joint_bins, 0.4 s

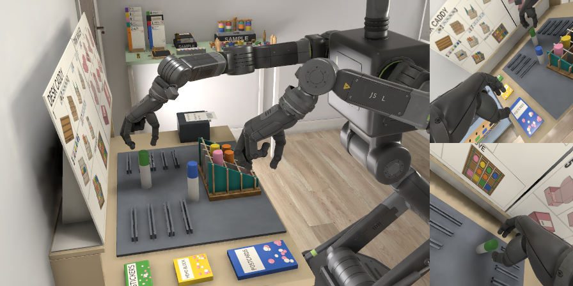R joints 91 2 -76 47 52 -71 47, 694 -3 153, 0 0 -100, 100 0 0, 42, tips 15 18 125, 23 76 125, 6 75 125, -10 40 66, -21 39 59. L joints 126 79 -105 115 88 -68 24, 451 339 240, 0 0 -100, -97 26 0, 36, tips 15 -21 125, 24 -72 125, 7 -72 126, -10 -40 66, -22 -39 59. Torso joints 253. Base. Camera 693 1106 676, -16 -88 -44, -98 19 -2

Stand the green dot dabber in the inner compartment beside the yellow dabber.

127 128 128 128 127 129 128 112 128 128 128 128 128 128 128 128 128 128 128 128 128 128 128 128 128 128 128 128 128 128 97 128 128 128 128 128 128 128 128 128 128 128 128 128 128 128 128 128 128 128
